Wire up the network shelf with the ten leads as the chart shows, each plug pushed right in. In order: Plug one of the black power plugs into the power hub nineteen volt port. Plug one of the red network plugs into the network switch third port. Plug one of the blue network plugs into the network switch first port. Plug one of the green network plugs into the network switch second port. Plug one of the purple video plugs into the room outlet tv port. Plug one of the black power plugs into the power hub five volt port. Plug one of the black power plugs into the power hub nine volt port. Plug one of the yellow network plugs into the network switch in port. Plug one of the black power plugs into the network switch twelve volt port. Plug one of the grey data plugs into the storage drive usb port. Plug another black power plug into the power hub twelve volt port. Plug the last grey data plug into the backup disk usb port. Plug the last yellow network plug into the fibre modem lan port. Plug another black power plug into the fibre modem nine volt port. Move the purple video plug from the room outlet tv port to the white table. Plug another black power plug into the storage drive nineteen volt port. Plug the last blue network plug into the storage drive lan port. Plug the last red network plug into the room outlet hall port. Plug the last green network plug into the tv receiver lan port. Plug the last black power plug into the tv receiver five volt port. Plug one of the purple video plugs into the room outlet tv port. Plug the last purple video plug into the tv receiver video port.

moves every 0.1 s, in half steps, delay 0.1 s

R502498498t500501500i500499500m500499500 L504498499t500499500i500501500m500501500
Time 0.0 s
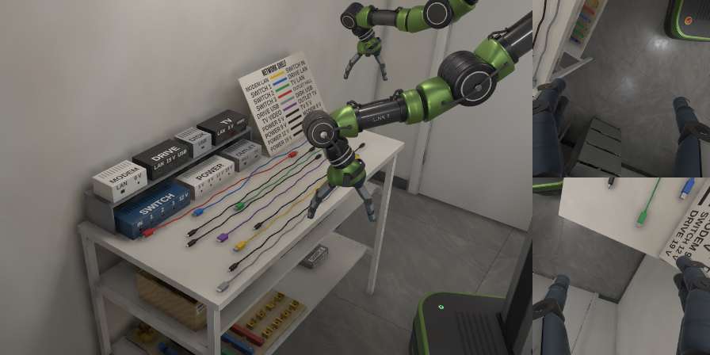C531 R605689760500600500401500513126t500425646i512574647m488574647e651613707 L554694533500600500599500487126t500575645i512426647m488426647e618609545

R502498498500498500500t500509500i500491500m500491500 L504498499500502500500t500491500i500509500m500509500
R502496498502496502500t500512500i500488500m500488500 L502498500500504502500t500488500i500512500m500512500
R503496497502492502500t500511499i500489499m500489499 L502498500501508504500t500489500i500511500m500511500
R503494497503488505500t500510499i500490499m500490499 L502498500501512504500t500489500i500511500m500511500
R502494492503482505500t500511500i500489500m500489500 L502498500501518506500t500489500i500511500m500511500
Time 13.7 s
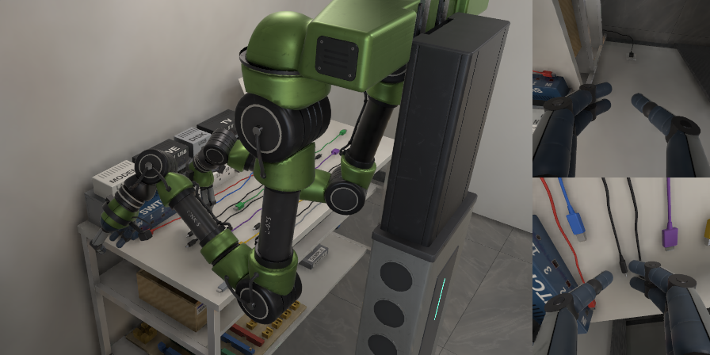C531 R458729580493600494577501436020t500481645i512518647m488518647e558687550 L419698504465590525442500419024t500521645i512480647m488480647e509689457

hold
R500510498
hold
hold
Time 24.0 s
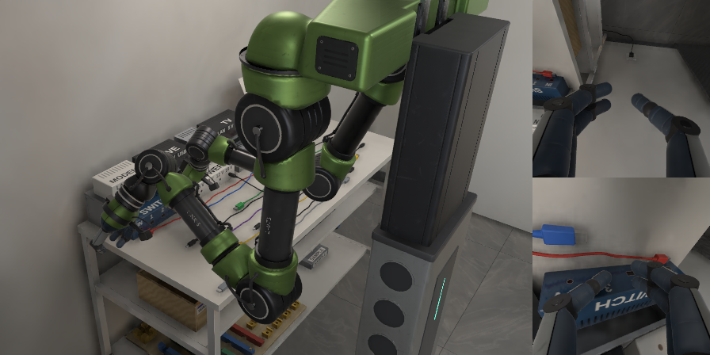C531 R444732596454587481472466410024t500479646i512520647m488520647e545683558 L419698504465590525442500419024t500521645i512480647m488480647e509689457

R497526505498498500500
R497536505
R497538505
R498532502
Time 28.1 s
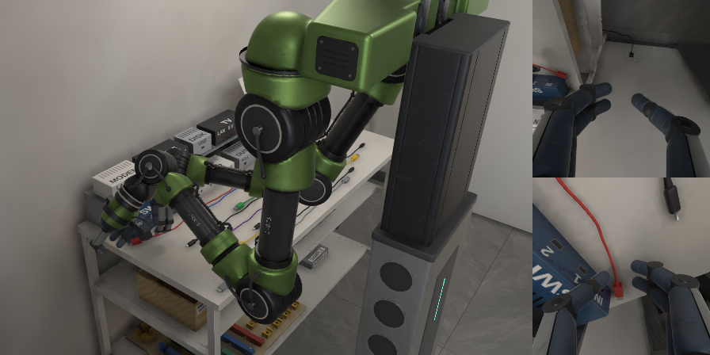C531 R433733571483598492540500408025t500478646i512520647m488520647e535679550 L419698504465590525442500419024t500521645i512480647m488480647e509689457

R467500490461566518500
R467500490461566518500
R467500490461568518500
R469502491461566518500
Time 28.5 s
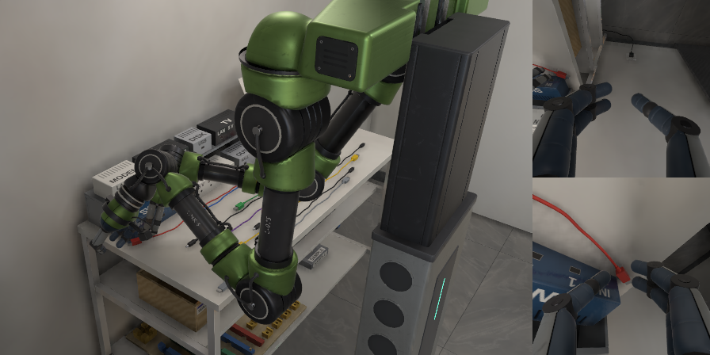C531 R427733569469593480506481402025t500478646i512520647m488520647e531677551 L419698504465590525442500419024t500521645i512480647m488480647e509689457

R469510493466560515500
R474524496473548512500
R482532498482532508500
R490536500
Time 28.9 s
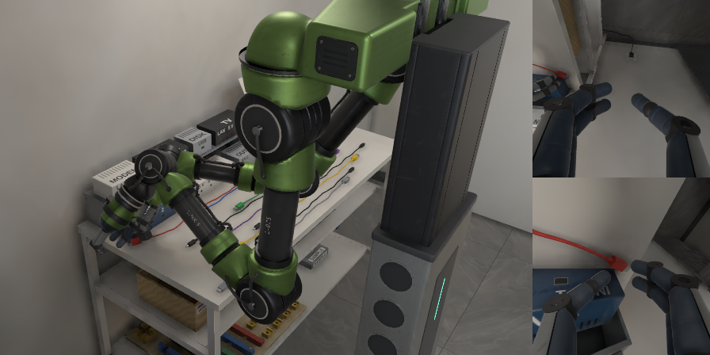C531 R422735567455586476478463410025t500478646i512520647m488520647e528676552 L419698504465590525442500419024t500521645i512480647m488480647e509689457

R496530501
R500522500
R502514500
R502506498
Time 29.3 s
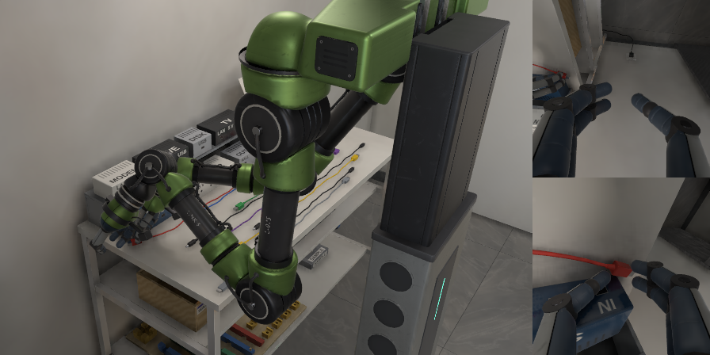C531 R420739568452585476474461412024t500479646i512520647m488520647e528675553 L419698504465590525442500419024t500521645i512480647m488480647e509689457

R503506495t500499500
R507506489
R510504484498498498500
R516504477501496496500
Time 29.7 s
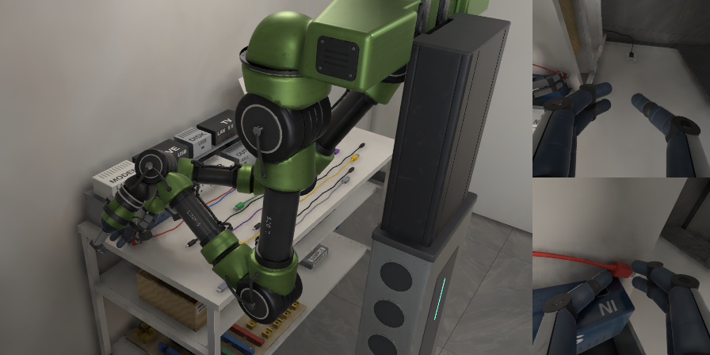C531 R420739567452585476474461412023t500480645i512520647m488520647e528675553 L420698504465590525442500419024t500521645i512480647m488480647e509689457

R520504474501494494500
R525504473501492494500t500497501
R526504475501490494500
R528504476503488495500
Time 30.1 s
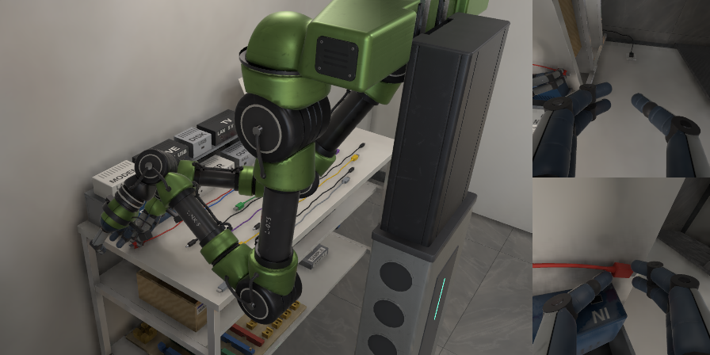C531 R423740564455586476476462411023t500480645i512520647m488520647e530677551 L419698504465590525442500419024t500521645i512480647m488480647e509689457

R525504479503488495500t500496501
R522502483503490497500
R517494489501492496500
R512484494503494497500
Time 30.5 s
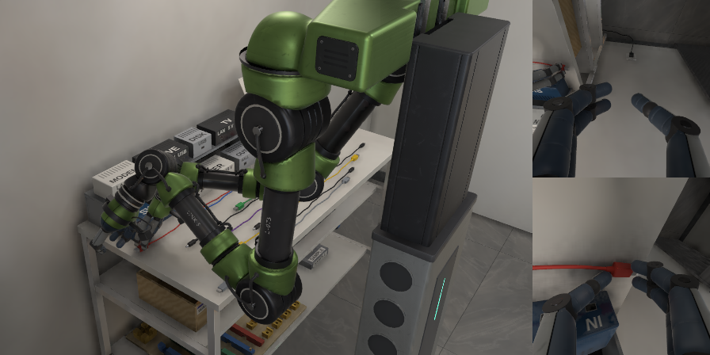C531 R426739561458587475480464409024t500479645i512520647m488520647e532678550 L419698504465590525442500419024t500521645i512480647m488480647e509689457

R504472501513486489500t500497501
R495462505527476481500t500500501
R490464506541464472500t500502500
R487472505551456466500
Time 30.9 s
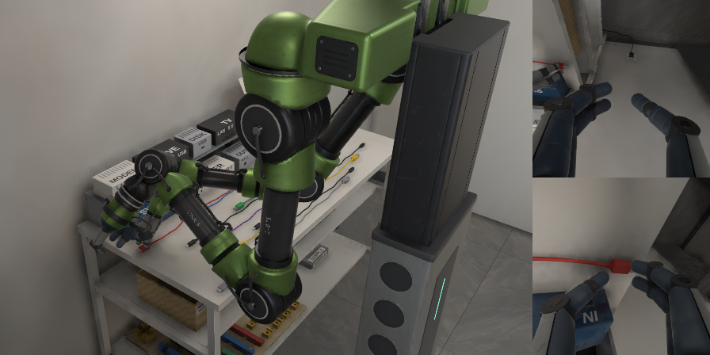C531 R427736561465591479486473405027t500477646i512520647m488520647e529676549 L419698504465590525442500419024t500521645i512480647m488480647e509689457

R488480506553456465500
R489484504550458468500
R491488502541468474500
R495490503529476482500
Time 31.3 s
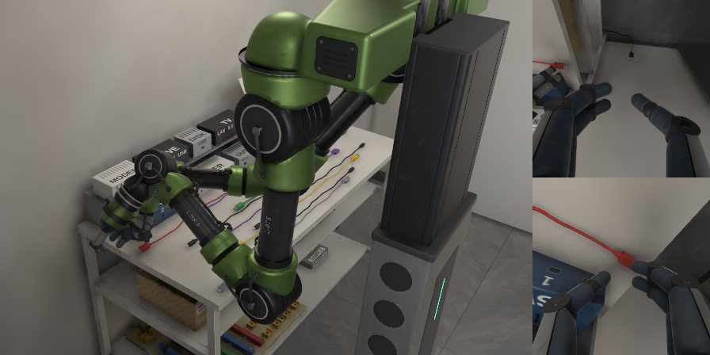C531 R425733562485599500507501400025t500478646i512520647m488520647e520671545 L419698504465590525442500419024t500521645i512480647m488480647e509689457

R498494502517486489500
hold
hold
hold
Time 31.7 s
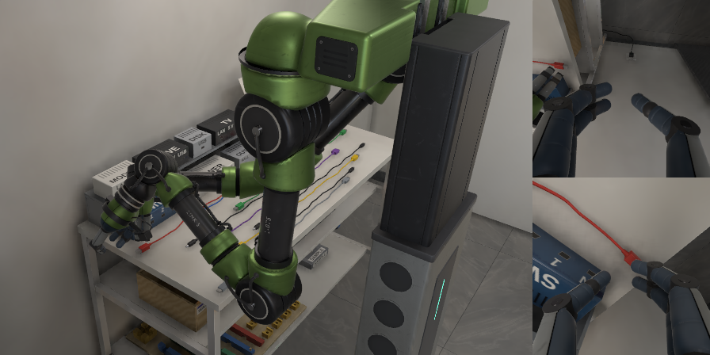C531 R424732563491599509515510402025t500478646i512520647m488520647e518669544 L419698504465590525442500419024t500521645i512480647m488480647e509689457

hold
R502494498500490500500
R505490497500478500500
R507484495500460502500
R510480494500444502500
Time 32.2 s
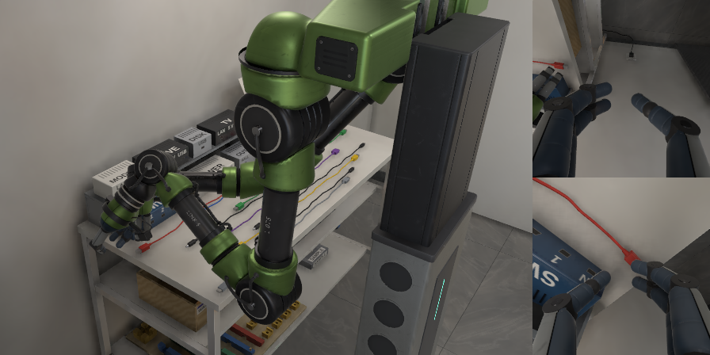C531 R424732562491599508522510403025t500478646i512520647m488520647e521671544 L419698504465590525442500419024t500521645i512480647m488480647e509689457

R512480492500432502500
R510484492500426502500
R510494494502430502500
R507506495502438502500
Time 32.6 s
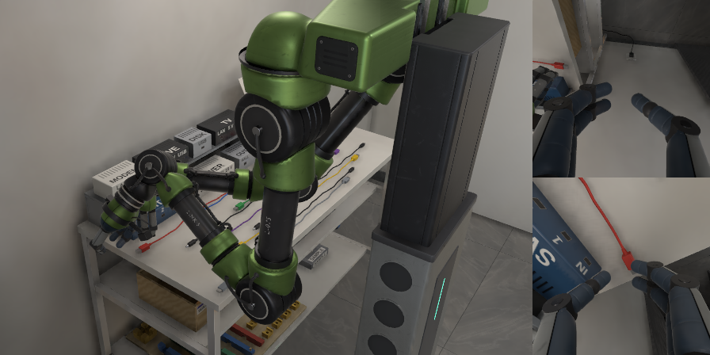C531 R426729561488599504554510417025t500478646i512520647m488520647e529677545 L419698504465590525442500419024t500521645i512480647m488480647e509689457

R505516497502454502500
R504520499500468502500
hold
R502508500
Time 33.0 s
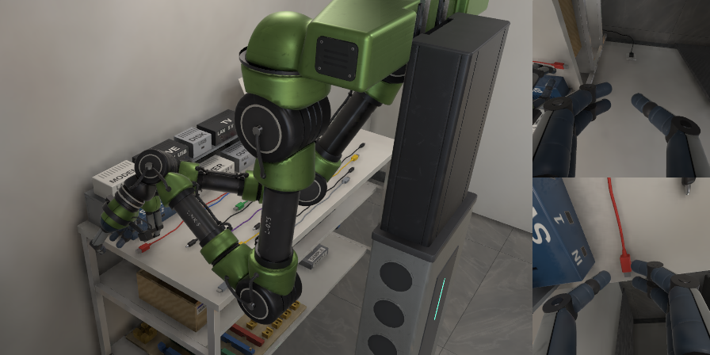C531 R426732561487599501573511433025t500478646i512520647m488520647e533679546 L419698504465590525442500419024t500521645i512480647m488480647e509689457

hold
hold
hold
R500512498500498500500
